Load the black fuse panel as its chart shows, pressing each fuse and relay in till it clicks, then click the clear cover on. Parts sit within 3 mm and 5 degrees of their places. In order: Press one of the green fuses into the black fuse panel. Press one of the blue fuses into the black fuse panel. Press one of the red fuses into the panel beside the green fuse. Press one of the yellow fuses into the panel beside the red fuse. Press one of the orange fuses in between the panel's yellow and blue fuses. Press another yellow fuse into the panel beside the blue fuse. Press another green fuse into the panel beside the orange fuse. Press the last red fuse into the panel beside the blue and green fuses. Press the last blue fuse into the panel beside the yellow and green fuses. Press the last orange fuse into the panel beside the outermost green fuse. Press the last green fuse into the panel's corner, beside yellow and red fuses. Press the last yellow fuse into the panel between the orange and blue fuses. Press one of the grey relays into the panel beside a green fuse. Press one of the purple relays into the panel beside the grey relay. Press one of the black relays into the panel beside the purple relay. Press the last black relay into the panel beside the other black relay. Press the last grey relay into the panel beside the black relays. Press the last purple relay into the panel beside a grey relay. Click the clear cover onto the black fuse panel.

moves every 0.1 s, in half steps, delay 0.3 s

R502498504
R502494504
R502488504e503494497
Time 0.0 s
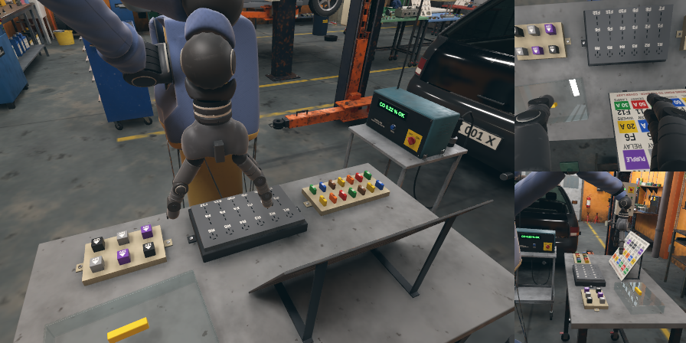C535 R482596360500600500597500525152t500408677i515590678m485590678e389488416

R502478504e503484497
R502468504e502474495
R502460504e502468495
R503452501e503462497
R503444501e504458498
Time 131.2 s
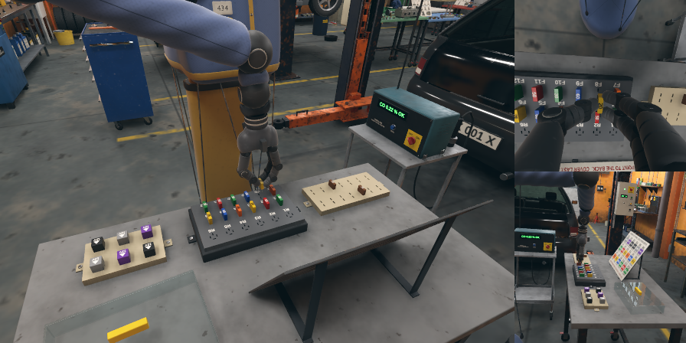C535 R502632424506600502593493537002t500487676i515512678m485512678e402501401

hold
R501498502
hold
hold
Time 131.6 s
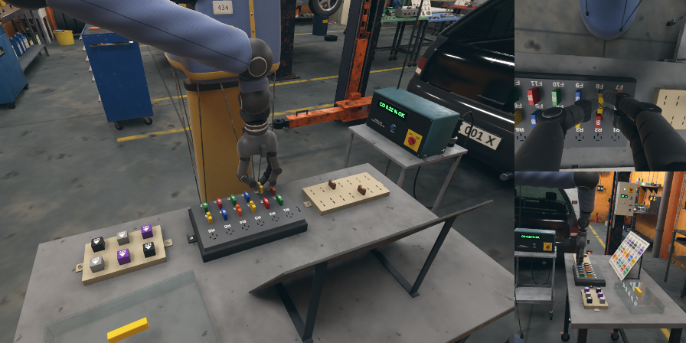C535 R502635424506600502593494537002t500487676i515512678m485512678e403503400

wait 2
R500502504
R500508504
R500510504
R501508502
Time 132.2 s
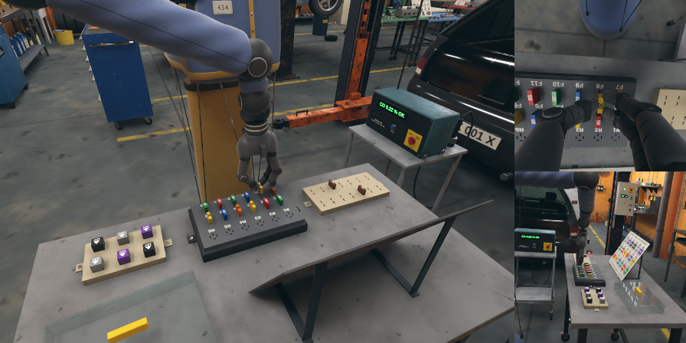C535 R502635424506600502593494537002t500487676i515512678m485512678e403503400

R501510502
R502512504
hold
hold
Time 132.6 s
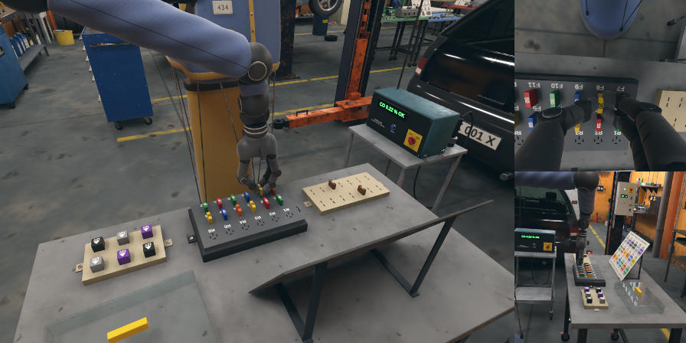C535 R502637424506600502593494537002t500487676i515512678m485512678e403505400

R501502502
hold
hold
R501506502
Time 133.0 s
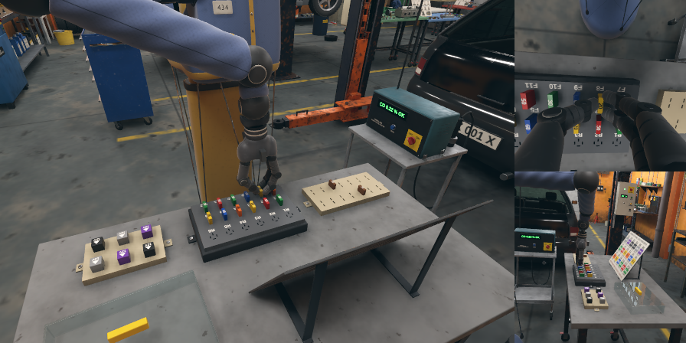C535 R502638424506600502593494537002t500488676i515512678m485512678e403506400

R501514502
R501518502
R499520503500500500500
R500516504
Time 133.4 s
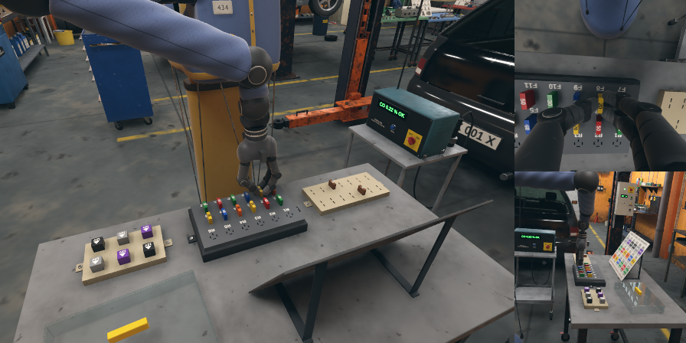C535 R502639424506600502593494537002t500488676i515512678m485512678e403506400

R500512504
R502512504500500500500
hold
Rt500521490i500483493m500483493
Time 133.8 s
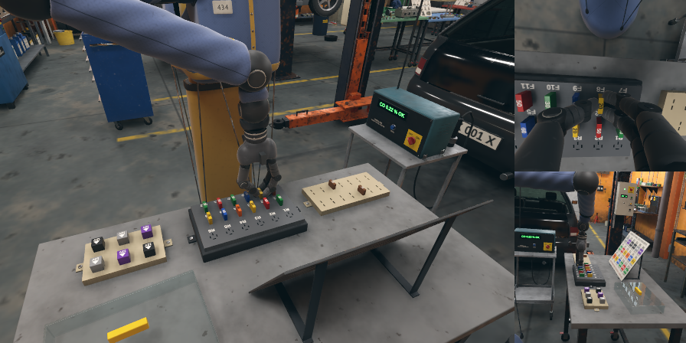C535 R502640424506600502593494537002t500488676i515512677m485512678e403508400

R500506504t500507497i500494498m500494498
R499500503t500499500i500501500m500501500
R499498503t500498500i500502500m500502500e498496501
R502498504t500497500i500503500m500503500
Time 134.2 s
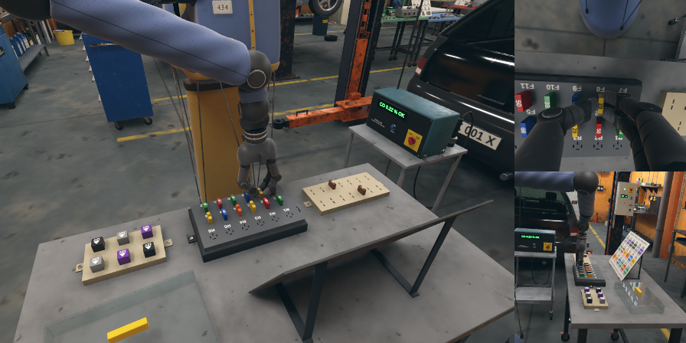C535 R502640424506600502593494537002t500488676i515513677m485513678e403508400

R502494504t500496500i500503500m500503500
R500490504
R499484503t500498500m500502500
R501478502t500498500i500501500
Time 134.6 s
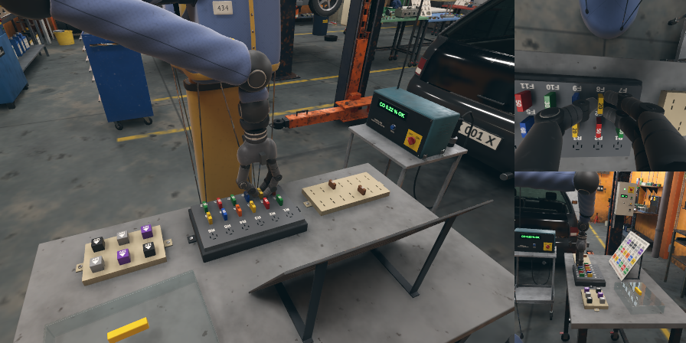C535 R502640424506600502593494537009t500484676i515516678m485516678e403507400

R498468501i500501500m500501500
R490462498500498500500t500495500i500505500m500504500
R468466488500492500500t500493500i500507500m500507500
R446476479498484501500e438480513
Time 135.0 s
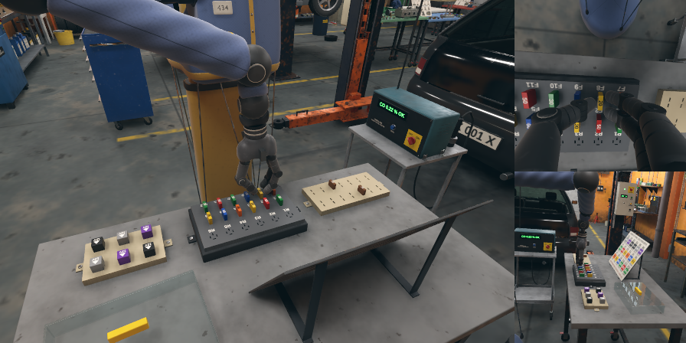C535 R502637424506600502593494537014t500481676i515518678m485518678e403505400

R435488475498474501500i500504500e432484516
R433494474499466503500e432488516
R435496473499462503500e435490517
R435498473498462501500e439492520
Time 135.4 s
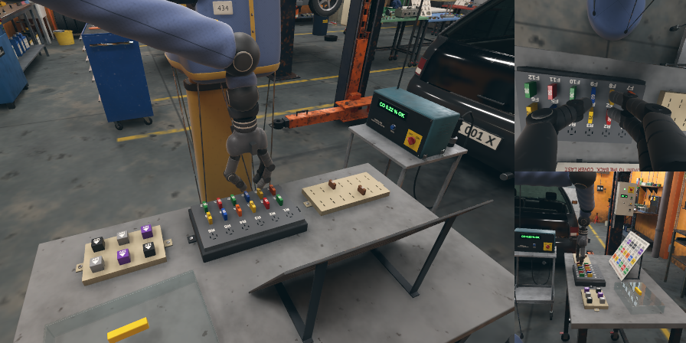C535 R493631421506600502589494545027t500474676i515524678m485524678e394501402

R434498476498462501500
R435496475496462502500
R433498474497462503500
R433498474499462503500e445494523
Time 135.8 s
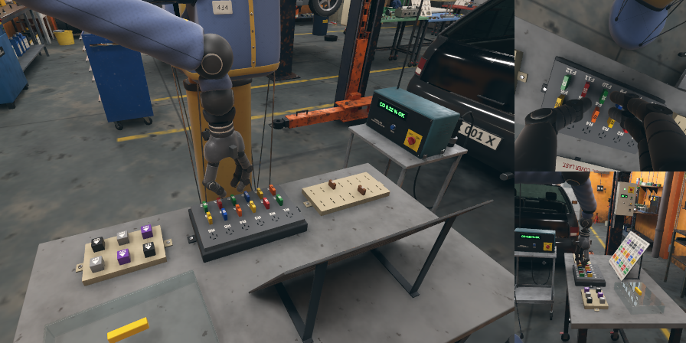C535 R479631414505600503573494568029t500474676i515525678m485525678e380498406

R433498474498462501500e442492527
R434496471496462502500e434512528
R435496473496462502500e435528530
R430498473497462503500e439520530
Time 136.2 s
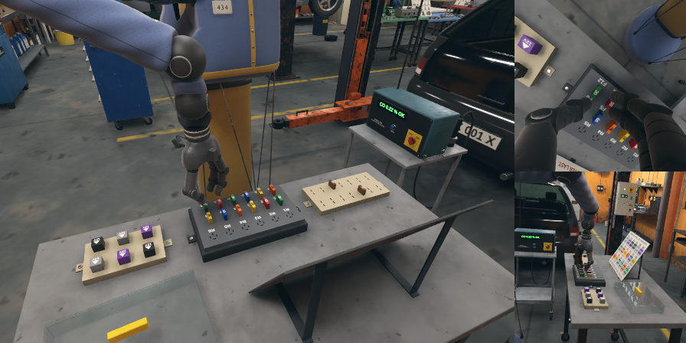C535 R464631408503600503551495586029t500474676i515525678m485525678e368497410

R433498474497464503500e447508529
R435496473496462502500e450500530
R435498475498462501500e448500531
R433496474498462501500e451502532
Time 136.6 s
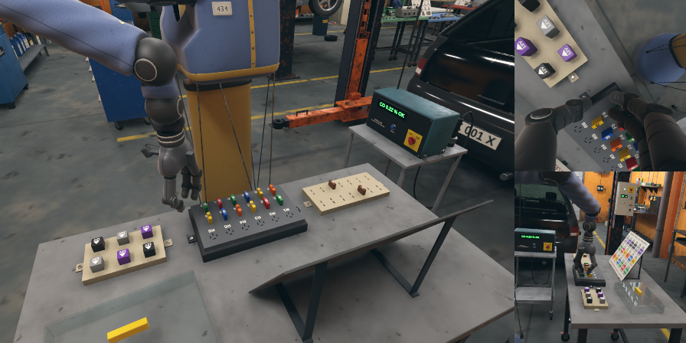C535 R450631402502600502525497597029t500474676i515525678m485525678e354499417

R433496474496462502500e455502532
R435498475496462502500e455506532
R435498473497462503500e452522533
R435498473497464503500e451528536
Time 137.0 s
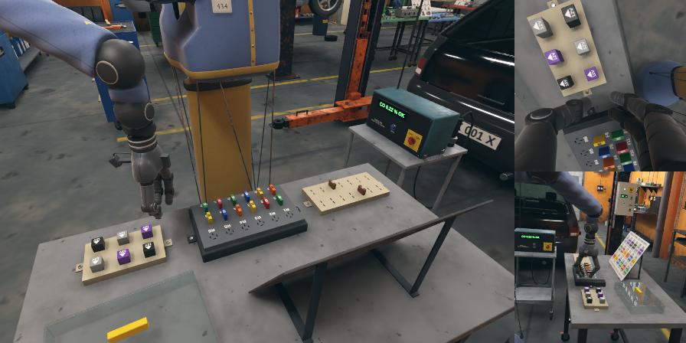C535 R435631395501600502497498600029t500474676i515525678m485525678e343499423

R436504477499470503500e458522533
R445506477498480501500e468512526
R458512484498490501500e479506516
R469520490
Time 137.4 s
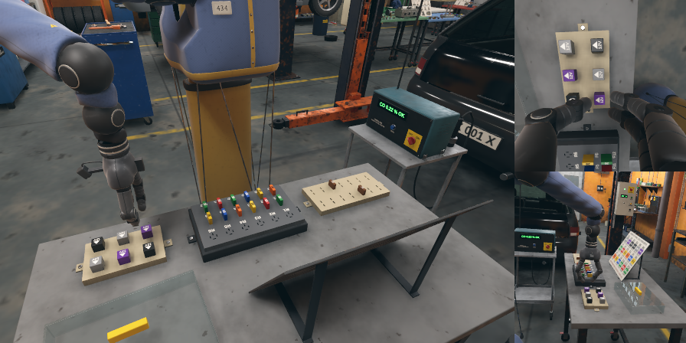C535 R421631389500600500469500595029t500474676i515525678m485525678e333502430

R485518496
R494514501
R499508503
R501504502
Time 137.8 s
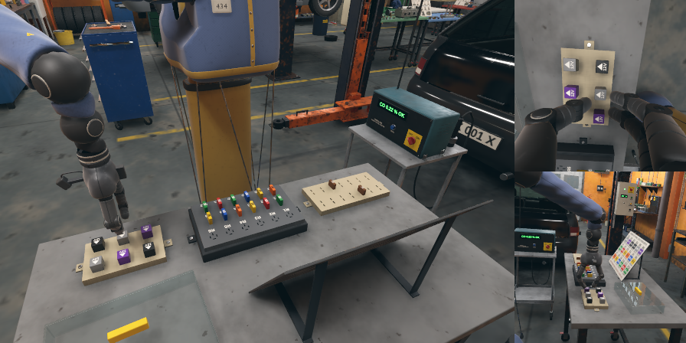C535 R412635385500600500463500593029t500474676i515525678m485525678e328504434

hold
hold
hold
hold
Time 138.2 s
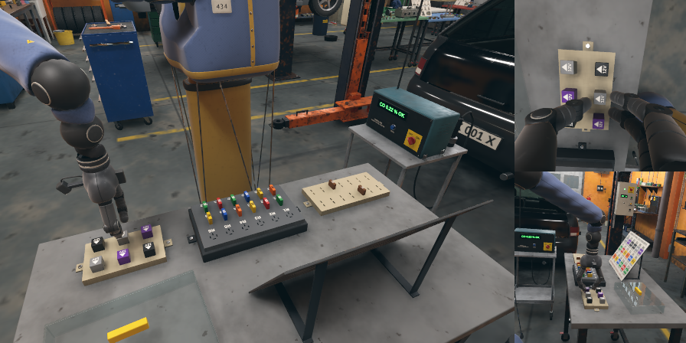C535 R412637385500600500463500593029t500474676i515525678m485525678e328505434

hold
R503508503
R504520505
R503530503e505526496
R502530504e501534497
R500526504
R500518504t500503500i500496500m500496500
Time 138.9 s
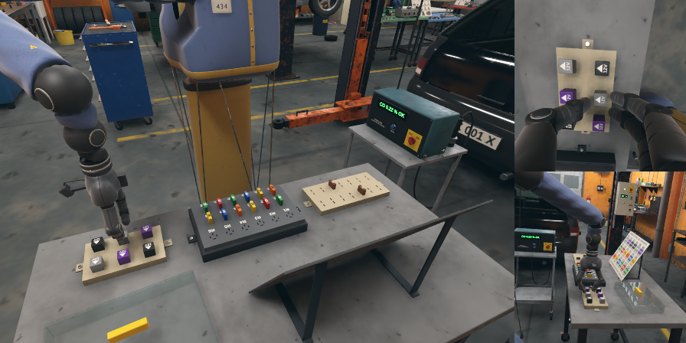C535 R412640385500600500463500593029t500474676i515525678m485525678e328506433

R502514504t500504500i500495500m500495500
R501502502m500495500
R501498502t500499500i500499500m500500499
Rt500509497i500493498m500492498
